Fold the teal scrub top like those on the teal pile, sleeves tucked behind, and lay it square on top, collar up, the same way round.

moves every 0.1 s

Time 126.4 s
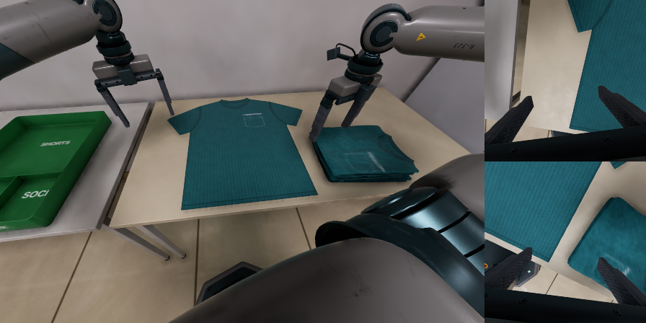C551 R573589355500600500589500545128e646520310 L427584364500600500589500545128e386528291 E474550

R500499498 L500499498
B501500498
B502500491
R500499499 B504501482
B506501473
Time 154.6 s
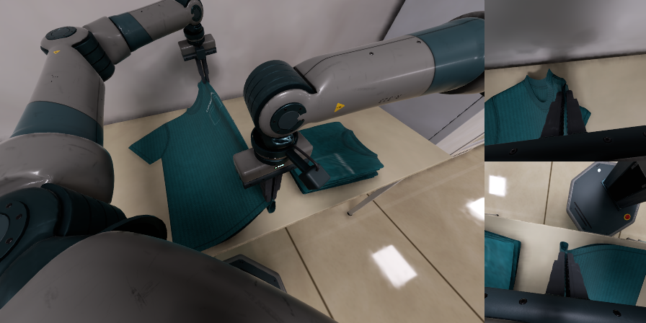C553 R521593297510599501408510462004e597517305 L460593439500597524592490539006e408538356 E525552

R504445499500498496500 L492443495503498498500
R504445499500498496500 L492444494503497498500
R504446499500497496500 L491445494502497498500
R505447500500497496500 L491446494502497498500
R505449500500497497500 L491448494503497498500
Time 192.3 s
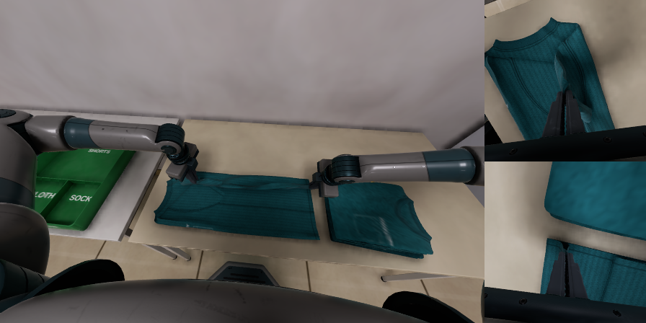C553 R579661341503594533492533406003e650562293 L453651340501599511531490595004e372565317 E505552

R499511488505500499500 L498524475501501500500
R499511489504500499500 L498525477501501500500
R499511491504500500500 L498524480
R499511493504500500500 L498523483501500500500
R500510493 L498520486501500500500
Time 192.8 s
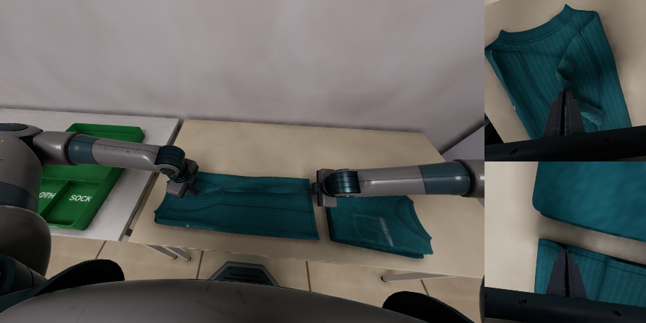C553 R579666337503592539493539408003e651568291 L452662331501599512531488594004e371572314 E505552

R500508495503500500500 L499518488501501500500
R500507496 L499515492e501508498
R500505497502500500500 L500512494e501505500
R500504498 L500508496501500500500
L500505497
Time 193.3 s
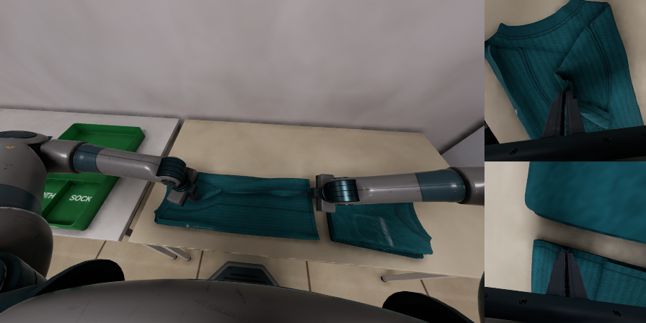C553 R579670336503591542493542409003e651571290 L452668328501599513532487594004e371576313 E505552

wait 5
L500500499
hold
hold
R499500497 L500502500
R499501496 L500504500
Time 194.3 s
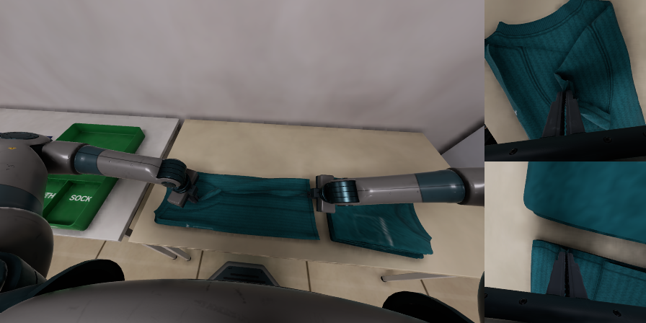C553 R578670335503591542493542410003e651571290 L452669328501599514532487594004e371577313 E505552

R499502495 L500505499
R500502496501500500525 L500505499500500500523
R500501496
R500500497500500500529 L499502498500500500531
R499498497 L499500497
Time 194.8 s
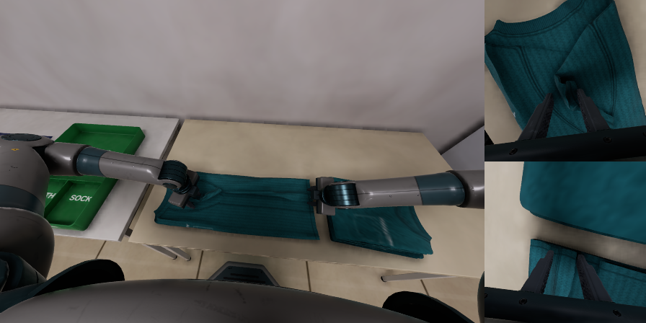C553 R578671334503591542493542410046e651572289 L452671328501599514532487594046e371578313 E505552

R499496498 L499498497
R499494497 L500497497
R500493497 L500495497
R500490495e501494500 L500492495
R499487494e501492501 L499488494
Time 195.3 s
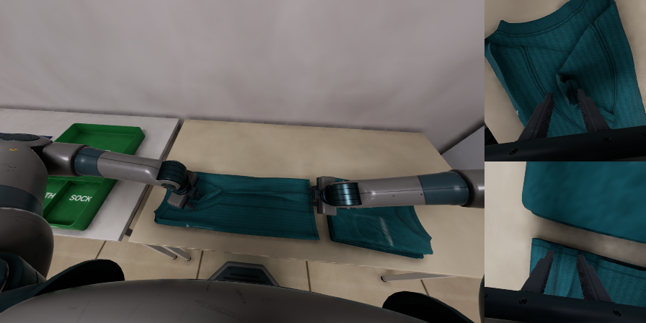C553 R578668333503591542493542410046e651571289 L452670326501599514532487594046e371577312 E505552

R499484493e502489501 L499483494
R499482493e503490499 L499480494
R500481494 L500479495
R500483496 L500481495
R500489497 L500487496
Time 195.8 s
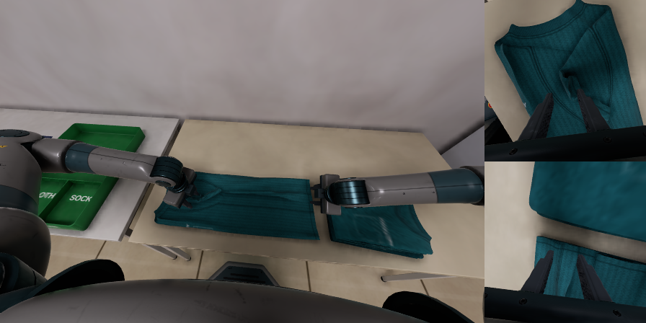C553 R578661331503591542493542410046e653567288 L452662325501599514532487594046e369574312 E505552

hold
hold
hold
L500499499500500500509
R499499499
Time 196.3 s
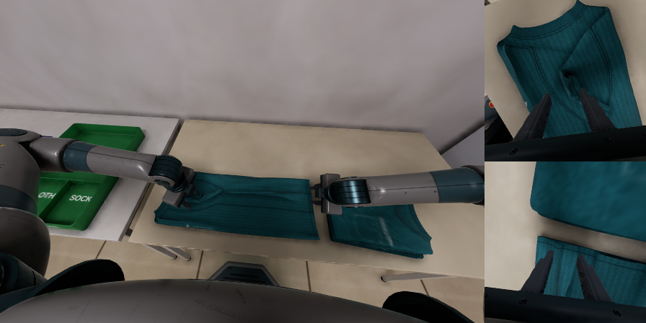C553 R578661331503591542493542410046e653567288 L451661324501599514532487594055e369573312 E505552

R499499498500498499500 L500499500
R498499497500497499500 L500498500500501500500
R497499496499496499500 L501498501500503500500
R497499496499496499500 L501497502500504500500
R496499495499495499500 L502498504499507500500
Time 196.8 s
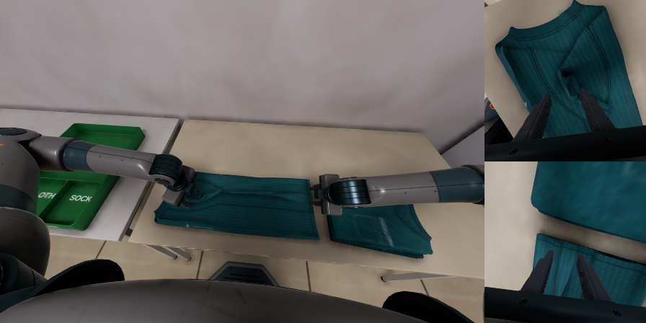C553 R577660330503591541497541409046e653567288 L452661325501599513534487593055e369573312 E505552

R496499495499494499500 L502498506499510501500
R495499494498493499500 L503498509498513501500e505492507
R495499493498493499500 L504499511498516501500e506489509
R495500492498492498500 L505499513498518501500
R494500492498491498503 L505500513498520502500
